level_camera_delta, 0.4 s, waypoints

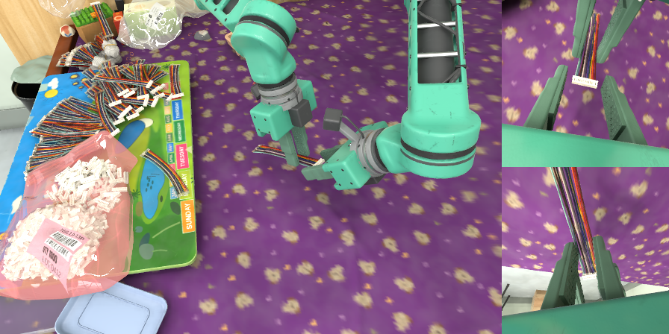R 67 528 441, 26 94 -23, 67 0 74, 21. L 93 514 417, -49 74 46, 68 0 73, 44. Camera 643, -3 78 63, 100 4 0

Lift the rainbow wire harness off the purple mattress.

R500500500500500500479 L500500500500500500460
